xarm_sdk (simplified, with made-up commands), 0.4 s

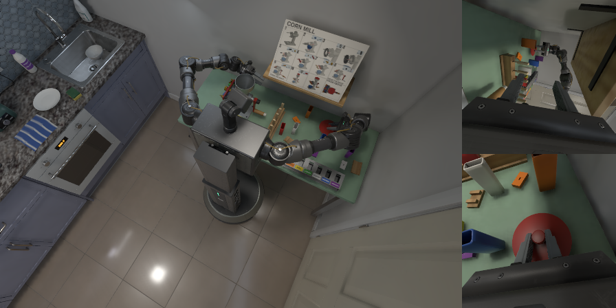R 553 -467 48, 0 71 -71, 100 0 0, 25. L 566 60 211, -3 -97 -25, -9 -25 96, 59. Base. Camera -422 -311 1489, 32 22 -92, 47 -88 -5
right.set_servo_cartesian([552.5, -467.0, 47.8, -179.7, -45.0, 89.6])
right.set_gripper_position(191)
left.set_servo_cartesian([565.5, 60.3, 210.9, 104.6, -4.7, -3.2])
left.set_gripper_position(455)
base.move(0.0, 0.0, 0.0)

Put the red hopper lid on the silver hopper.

right.set_servo_cartesian([548.4, -468.7, 93.4, -179.8, -45.1, 89.6])
right.set_gripper_position(0)
left.set_servo_cartesian([565.5, 60.3, 211.0, 104.6, -4.7, -3.2])
base.move(-0.1, 0.0, 0.0)
